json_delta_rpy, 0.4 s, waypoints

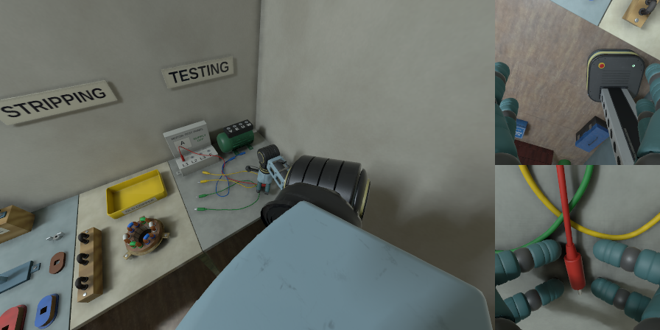R 268 -478 -7, 0 0 -100, 32 -95 0, 22, tips 19 -19 109, 19 19 109, -19 19 109, -19 -19 109. L 474 309 291, 0 0 -100, 0 -100 0, 112, tips 19 66 131, 19 -66 131, -19 -66 131, -19 66 131. Base. Head -57 49. Camera 95 -65 663, 36 -55 -76, -84 -55 0

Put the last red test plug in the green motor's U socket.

{"right": {"position": {"x": 21.0, "y": 7.3, "z": -3.3}, "rotation": {"roll": 0.0, "pitch": -0.1, "yaw": 0.0}, "grip": 0.20, "thumb": {"thumb_x": 0.0, "thumb_y": -0.4, "thumb_z": 0.3}, "index": {"index_x": 0.0, "index_y": 0.8, "index_z": 0.5}, "middle": {"middle_x": 0.0, "middle_y": -0.1, "middle_z": 0.5}, "ring": {"ring_x": 0.0, "ring_y": 0.0, "ring_z": 0.8}}, "left": {"position": {"x": 0.0, "y": 0.2, "z": 0.0}}, "base": {"forward": 0.0, "left": -0.1, "turn_left": 0.0}}
